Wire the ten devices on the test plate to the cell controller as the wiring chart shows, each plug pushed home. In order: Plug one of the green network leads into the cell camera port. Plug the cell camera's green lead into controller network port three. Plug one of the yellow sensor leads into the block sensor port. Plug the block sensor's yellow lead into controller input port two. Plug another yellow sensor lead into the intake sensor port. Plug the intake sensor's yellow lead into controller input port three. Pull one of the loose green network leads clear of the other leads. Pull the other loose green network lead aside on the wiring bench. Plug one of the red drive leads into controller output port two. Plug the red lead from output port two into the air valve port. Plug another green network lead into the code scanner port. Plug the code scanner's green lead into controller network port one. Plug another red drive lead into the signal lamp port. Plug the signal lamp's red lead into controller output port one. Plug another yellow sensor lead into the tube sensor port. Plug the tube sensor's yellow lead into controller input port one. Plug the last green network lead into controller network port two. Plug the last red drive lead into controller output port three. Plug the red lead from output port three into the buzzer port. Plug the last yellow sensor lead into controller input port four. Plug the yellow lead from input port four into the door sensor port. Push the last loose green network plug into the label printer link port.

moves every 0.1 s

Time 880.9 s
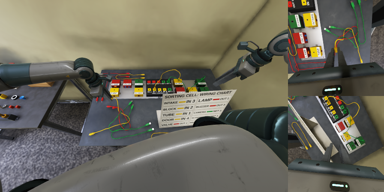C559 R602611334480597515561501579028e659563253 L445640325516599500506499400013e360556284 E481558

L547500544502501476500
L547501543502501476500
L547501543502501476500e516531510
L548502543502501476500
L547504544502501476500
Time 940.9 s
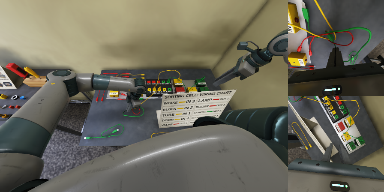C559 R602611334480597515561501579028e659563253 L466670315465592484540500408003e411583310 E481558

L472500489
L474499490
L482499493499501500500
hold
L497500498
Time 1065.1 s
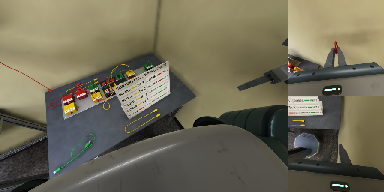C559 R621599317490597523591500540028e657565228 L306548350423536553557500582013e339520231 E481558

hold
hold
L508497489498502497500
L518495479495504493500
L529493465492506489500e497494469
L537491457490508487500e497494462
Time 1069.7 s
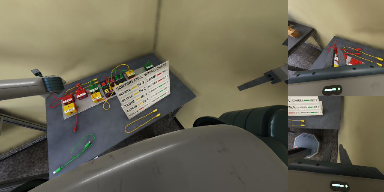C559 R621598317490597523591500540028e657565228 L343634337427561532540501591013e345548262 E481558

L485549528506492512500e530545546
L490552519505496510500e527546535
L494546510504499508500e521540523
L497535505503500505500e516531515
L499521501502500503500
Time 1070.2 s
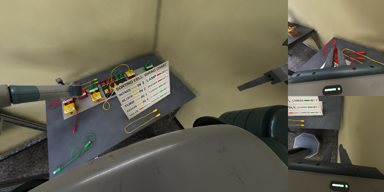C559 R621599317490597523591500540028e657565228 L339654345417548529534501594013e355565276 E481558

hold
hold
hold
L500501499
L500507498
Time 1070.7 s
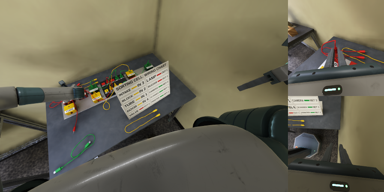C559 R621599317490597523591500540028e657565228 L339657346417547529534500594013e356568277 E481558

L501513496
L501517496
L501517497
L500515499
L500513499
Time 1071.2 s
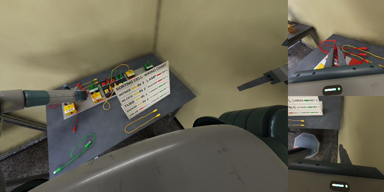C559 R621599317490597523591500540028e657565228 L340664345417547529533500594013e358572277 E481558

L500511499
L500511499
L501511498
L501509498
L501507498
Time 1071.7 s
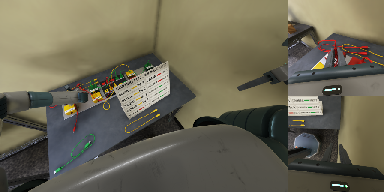C559 R621599317490597523591500540028e656565228 L339667345416545530533500594013e359576278 E481558

L501508498
L501508498
L501508498
hold
hold
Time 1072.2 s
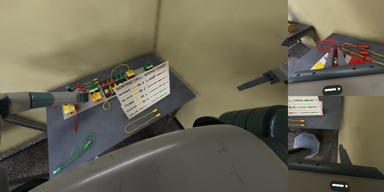C559 R621599317490597523591500540028e657565229 L339668345416545530533500594013e359577279 E481558

hold
L501504498
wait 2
L501500498
L501497498500501498515
hold
L501497498500500498500
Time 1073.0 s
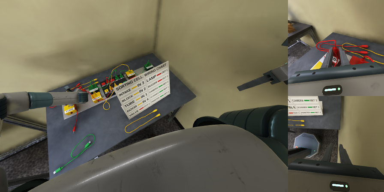C559 R621599317490597523591500540028e657565228 L340668345417546530534500594028e359576277 E481558

L500497499
L501496499
L508486497500500500500
L517474493
L525464488498503497500
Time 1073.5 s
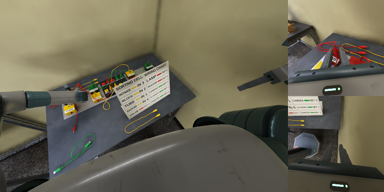C559 R621599317490597523591500540028e657565228 L342664344417547530534500594028e358573277 E481558

L528460484497506493500e483466488
L525463482495509489500
L521470482493511486500
L518477481492513484500
L517482480491514484500
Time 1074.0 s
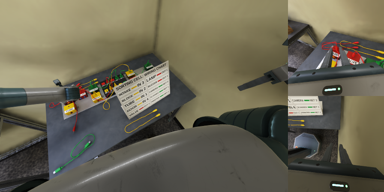C559 R621599317490597523591500540028e657565228 L353649338430561536546501589028e348558268 E481558

L516485477490514484500
L516487474490514484500
L515490472489514484500e479487452
L514492471489514485500
L512495471488514486500
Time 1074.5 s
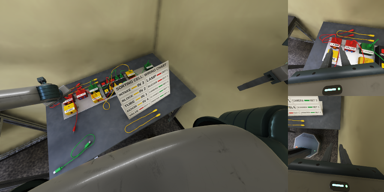C559 R621599317490597523591500540028e657565228 L359644327454580537563501577028e339550248 E481558

L511497470488514486500
L510499470487514486500
L510501469486514487500
L509503469486514488500e494498472
L509504469486514488500e496501477
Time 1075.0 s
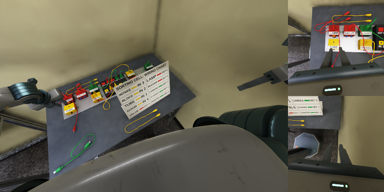C559 R621599317490597523591500540028e657565229 L364644315477593527578501562028e335546233 E481558

L508506469485513489500
L508507469484513490500
L508508470484514490500
L508509470484514491500
L508511471483514491500
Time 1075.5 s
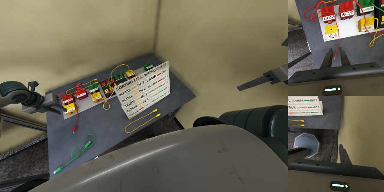C559 R621599317490597523591500540028e657565229 L367647302496600508589500545028e334546228 E481558

L508513471483514492500
L508516474483514493500
L506519475483514494500
L506522478482514495500
L505526480482513496500e508517532
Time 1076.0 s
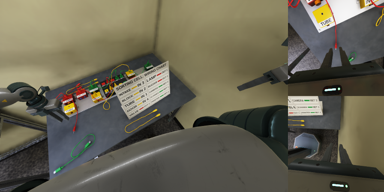C559 R621599317490597523591500540028e657565229 L370655291505598482597500525028e335549236 E481558

L505531483486511497500e508521529
L504533485490508498500e507523522
L502524490
hold
L500503498
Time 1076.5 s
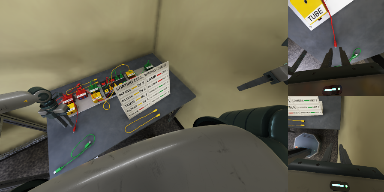C559 R621599317490597523591500540028e657565228 L372666286505594468599500515028e338556244 E481558

hold
hold
hold
hold
L500504497496500500500
L500509496492501499500
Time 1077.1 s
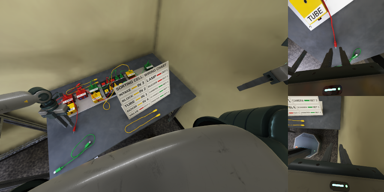C559 R621599317490597523591500540028e657565228 L372667286505594467599500515028e338556244 E481558

L500513495487501499500
L499515496483502498500
L499516496481502498500
L500517497481502498500
L501516497482502498500
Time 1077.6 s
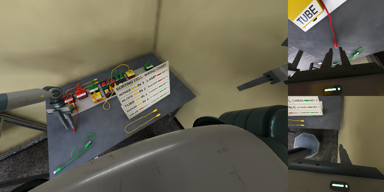C559 R621599317490597523591500540028e657565228 L372673284507583445599500512028e344564259 E481558

L501516498484502498500
L500516498489501499500
L500517498
L500512498
hold
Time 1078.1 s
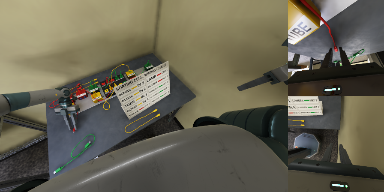C559 R621599317490597523591500540028e657565228 L372680284507574433599500511028e351573268 E481558

hold
hold
L500500499501500500472
hold
hold
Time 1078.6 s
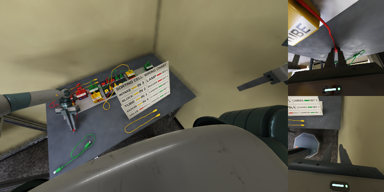C559 R621599317490597523591500540028e657565228 L372681284507574433599500511013e351573268 E481558

L499499499500500500500
hold
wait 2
L501485501
L501470502502500500500
L502453505507501501500e483462484
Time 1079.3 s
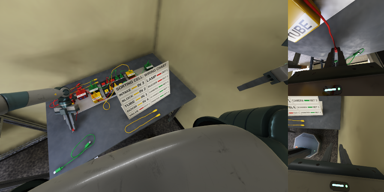C559 R621599317490597523591500540028e657565228 L372677284507575434599500511013e350570267 E481558

L503445507513502501500e478453474
L505442511518503501500e478452469
L507444517520504501500
L510450526521504501500
L512456534522504501500
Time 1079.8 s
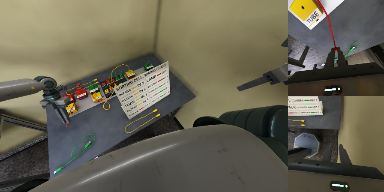C559 R621599317490597523591500540028e657565228 L374654291502589454600501506013e341552255 E481558

L515465541522504500500
L517472546522504500500
L518480550523504500500
L519486552523504500500e502492504
L520492553523504500500e503495507
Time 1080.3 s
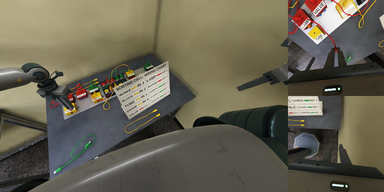C559 R621599317490597523591500540028e657565228 L381643311500599486600500500013e340545253 E481558

L520496554523504499500e504499509
L520498554523504499500
L520499554524504498500
L520499554524504498500
L520499554524504498500
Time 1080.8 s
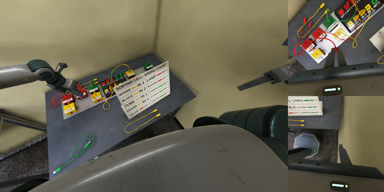C559 R621599317490597523591500540028e657565228 L390641334501598519600500495013e342546257 E481558

L520499554524504498500
L519500554524504498500e506518511
L519502554524504498500e506521511
L519503554524504497500e507525512
L519506553524504497500
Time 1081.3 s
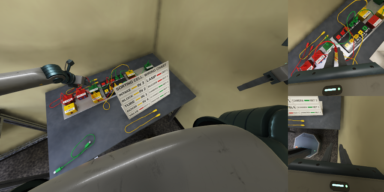C559 R621599317490597523591500540028e657565228 L398642358506586550599500489013e345554262 E481558

L519511552523504497500
L518520550521504497500
L516530546518503497500
L511536533513502498500e517549510
L506534518e514539506
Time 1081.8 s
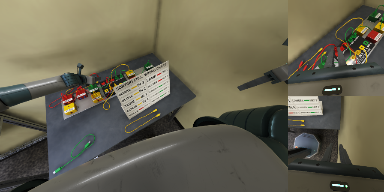C559 R621599317490597523591500540028e657565228 L406651379512569571599500483013e351572267 E481558

L502524506e508523502
L500512501e504512501
Le502504501
hold
hold
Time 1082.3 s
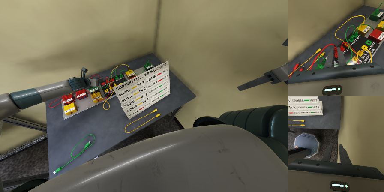C559 R621599317490597523591500540028e657565228 L407657381512567573599500483013e352578268 E481558

hold
hold
hold
L498504498
L496511498501500500500
L496516498
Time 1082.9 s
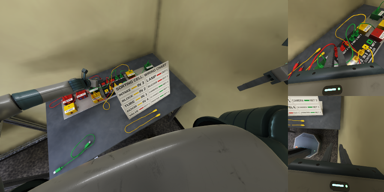C559 R621599317490597523591500540028e657565228 L406660381512567573599500483013e353579268 E481558

L497517499502500499500
L499515499
L499514499
L500512499
L500511499
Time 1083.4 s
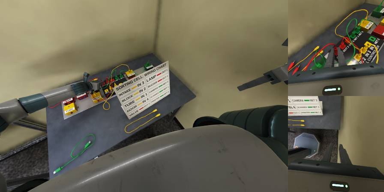C559 R621599317490597523591500540028e657565228 L406666381513566574599500483013e354585266 E481558

L499511499
L499511499
L499510499
L499511499
L499511499
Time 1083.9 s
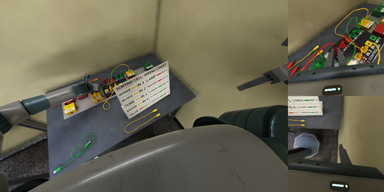C559 R621599318490597523591500540028e656565229 L405668381513565575599500483013e354588266 E481558

hold
L499507499
hold
hold
L499502499
L499498498498500501515e500499501
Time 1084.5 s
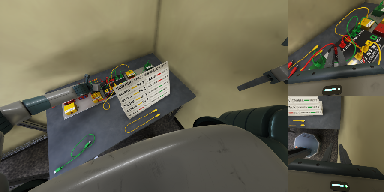C559 R621599318490597523591500540028e656565229 L405668381513565575599500483013e355589266 E481558

Le500499501
L499497499
L500496498500500500500
L500495497
L499487493
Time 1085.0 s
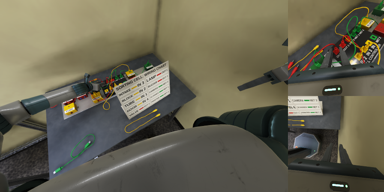C559 R621599317490597523591500540028e657565228 L405667380513566574599500483028e355588265 E481558

L498476487
L497462477500499500500e482480483
L498453467500497500500e478475477
L502449458500494500500e479479474
L507453452499490500500e483486476
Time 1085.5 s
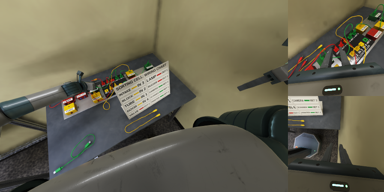C559 R621599317490597523591500540028e657565228 L405651368509566574599500488028e348581258 E481558

L511461451496487500500e490489487
L513470454491486500500
L513478460485487500500
L512485465481488500500
L512489468479489499500
